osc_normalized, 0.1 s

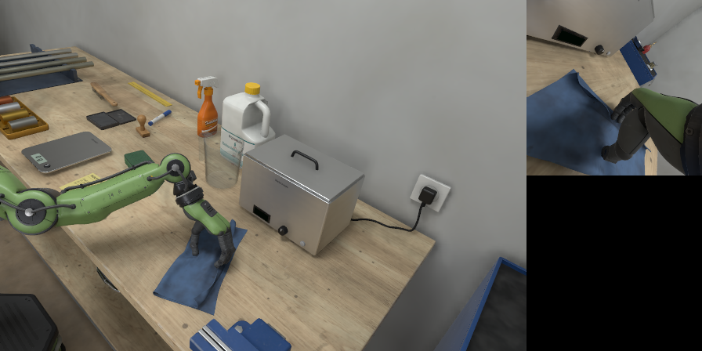R 484 -668 16, -26 -16 -95, 39 -92 5, 52, tips 14 11 124, 21 76 125, 4 78 125, -12 77 122. Camera 70 -1100 663, 66 49 -56, 65 -75 11

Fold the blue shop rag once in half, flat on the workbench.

[0.002, -0.008, 0.000, 0.006, 0.000, 0.000, 0.31, 0.000, 0.000, 0.000, 0.000, -0.009, 0.001, 0.000, -0.012, 0.001, 0.000, -0.017, 0.000]
